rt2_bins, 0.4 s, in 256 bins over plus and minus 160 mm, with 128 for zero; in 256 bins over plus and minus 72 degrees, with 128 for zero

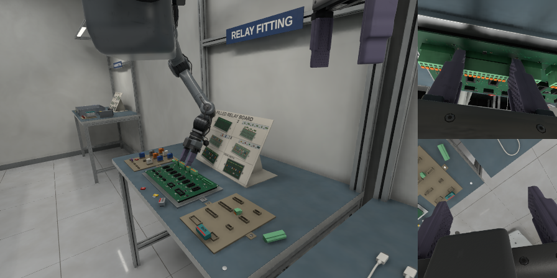R 329 -359 462, 0 0 -100, 0 -100 0, 94. L 90 341 39, -46 -24 -85, 47 -88 0, 52. Base. Camera 94 -671 443, 11 95 -28, 99 -13 -4

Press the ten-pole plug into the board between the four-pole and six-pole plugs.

0 128 128 128 128 128 128 0 128 128 128 128 128 128 141 128 128 128
